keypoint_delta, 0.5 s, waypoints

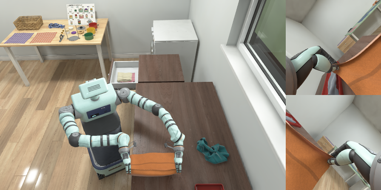R -120 1201 568, 10 85 -52, 15 -53 -84, 0, tips 13 34 105, 17 44 106, 3 38 105. L 175 1201 566, 0 85 -53, 0 53 85, 0, tips 11 -31 105, 15 -40 104, 3 -40 106. Base. Camera 2169, -2 70 72, 100 3 0

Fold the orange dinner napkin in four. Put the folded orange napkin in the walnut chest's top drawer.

R499509513t501517494i499488496m501495497 L500509515498500500498500499t503484494i501509497m501506496 B500500500
